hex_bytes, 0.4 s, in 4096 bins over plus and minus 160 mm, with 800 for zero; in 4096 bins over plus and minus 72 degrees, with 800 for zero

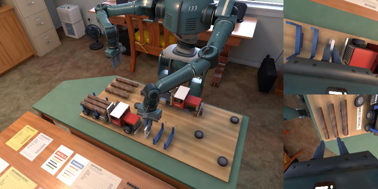R -197 658 960, 0 100 0, -49 0 -87, 40. L -18 773 560, -13 97 -23, -87 0 48, 7. Base. Camera 845, -4 69 72, 100 6 0

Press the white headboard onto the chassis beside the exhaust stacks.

800800800800800800A3B84183359F800800800FFF800800800
